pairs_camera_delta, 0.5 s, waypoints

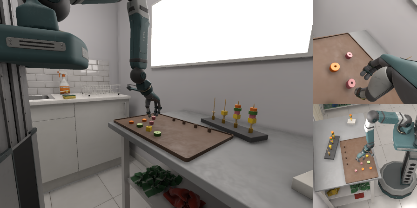R -20 57 812, -2 99 16, 70 -10 71, 31, tips 14 23 124, 23 70 125, 7 70 125. Base. Camera 257, 2 -99 -16

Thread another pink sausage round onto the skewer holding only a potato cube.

position x=-7 y=+20 z=+13 rotation rx=+0.1 ry=-1.0 rz=+0.0 thumb thumb_x=+0 thumb_y=+1 thumb_z=+0 index index_x=+0 index_y=-1 index_z=+0 middle middle_x=+0 middle_y=+0 middle_z=+0 | base forward=+0 left=+0 turn_left=+0.0
